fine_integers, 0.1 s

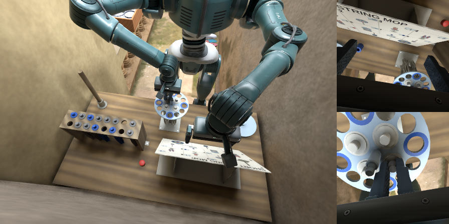R 361 -101 223, -1 0 -100, 0 -100 0, 12. L 608 58 373, 0 1 -100, 1 -100 -1, 110. Base. Camera 778 -46 841, -48 -6 -87, -15 99 2
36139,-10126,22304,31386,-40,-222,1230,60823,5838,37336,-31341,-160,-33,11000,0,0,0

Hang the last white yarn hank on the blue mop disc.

36144,-10132,22330,31384,-43,-222,2773,60826,5845,37327,-31341,-161,-30,11000,-13,4,0
